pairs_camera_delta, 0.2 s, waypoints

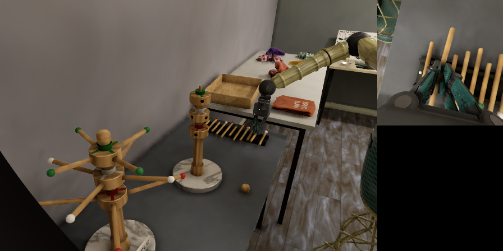R 366 28 1431, -17 96 21, -87 -25 44, 10. Camera 756, 2 -88 -47

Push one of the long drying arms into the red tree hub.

position x=-20 y=-9 z=-45 rotation rx=+0.3 ry=+5.4 rz=+2.6 grip=-10
